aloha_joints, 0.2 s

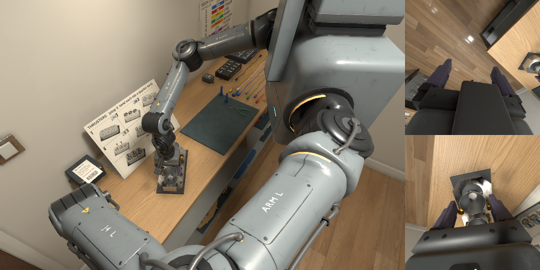R joints 71 8 -108 78 -66 -15 -112, 427 -15 104, 0 -1 -100, 100 3 0, 73. L joints 106 54 -127 98 -65 6 132, 481 374 269, 0 0 -100, 0 -100 0, 94. Torso joints 767. Base. Camera 249 529 951, 5 -67 -74, -100 -7 0
[1.846, 0.948, -2.214, 1.706, -1.136, 0.103, 2.300, 1.00, 1.235, 0.136, -1.890, 1.363, -1.150, -0.256, -1.947, 0.78, 0.767, 0.000, 0.000, 0.000]

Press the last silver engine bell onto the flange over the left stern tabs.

[1.845, 0.948, -2.214, 1.706, -1.136, 0.103, 2.300, 1.00, 1.213, 0.126, -1.906, 1.328, -1.122, -0.260, -1.972, 0.67, 0.767, 0.000, 0.000, 0.000]
